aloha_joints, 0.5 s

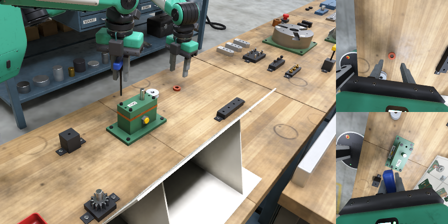R joints 124 -1 -113 77 -51 79 137, 569 106 190, 0 0 -100, 94 33 0, 17. L joints 117 59 -120 93 103 -83 -74, 604 419 82, 0 0 -100, 97 -24 0, 50. Torso joints 533. Camera 985 -468 580, -34 74 -58, 88 46 7
[2.044, 1.028, -2.099, 1.628, 1.805, -1.442, -1.289, 0.45, 2.163, -0.016, -1.969, 1.342, -0.892, 1.374, 2.397, 0.16, 0.533]

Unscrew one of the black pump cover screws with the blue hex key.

[2.044, 1.028, -2.099, 1.628, 1.805, -1.442, -1.288, 0.45, 2.197, -0.041, -2.062, 1.361, -0.820, 1.297, 2.869, 0.00, 0.533]
